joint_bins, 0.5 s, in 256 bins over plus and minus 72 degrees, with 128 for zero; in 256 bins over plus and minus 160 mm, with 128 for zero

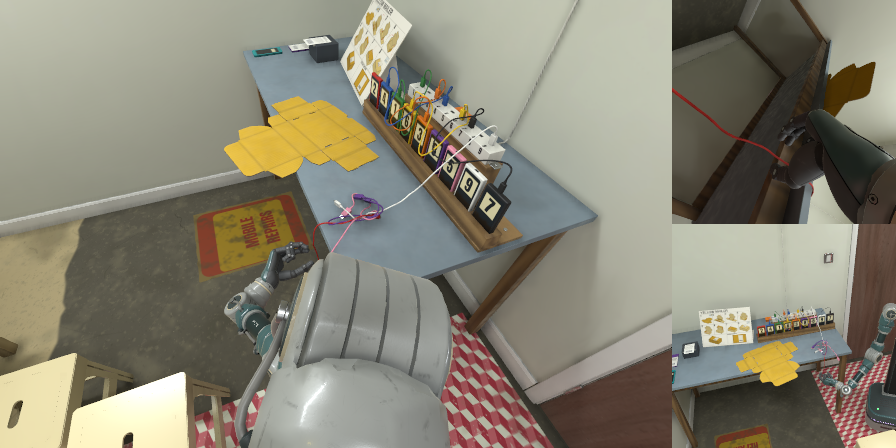R joints 13 8 37 41 -104 -83 31, 238 -566 664, -87 -48 12, 48 -88 -1, 37, tips 15 22 124, 24 74 125, 6 74 125, -10 40 66, -21 39 59. Torso joints 674. Base. Head -80 49. Camera 66 -82 1392, 11 -65 -76, -98 -18 0

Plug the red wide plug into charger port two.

124 130 129 129 129 130 128 106 128 128 128 128 128 128 128 128 128 128 128 128 128 128 128 128 128 128 128 128 128
